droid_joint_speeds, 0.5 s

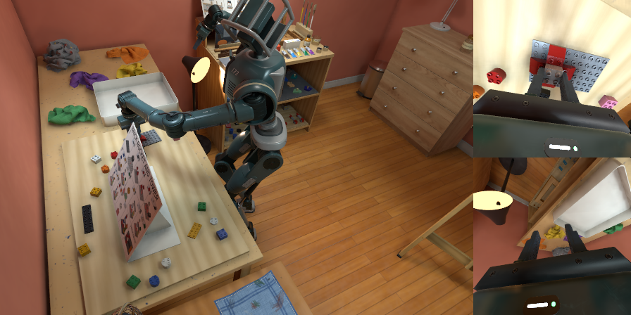R joints 118 106 -84 138 -91 98 -135, 308 -413 288, 47 -12 -88, 25 97 0, 50. L joints 78 14 -86 58 -101 85 -13, 576 89 56, 0 0 -100, -85 -53 0, 31. Torso joints 381. Base. Camera 200 1192 1037, -8 -70 -71, -100 3 7

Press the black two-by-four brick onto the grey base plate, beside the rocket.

[0.00, 0.00, 0.00, 0.00, 0.00, 0.00, 0.00, 0.55, 0.12, 0.14, -0.01, 0.20, 0.05, 0.24, -0.04, 0.55, 0.001, 0.000, 0.000, 0.000]
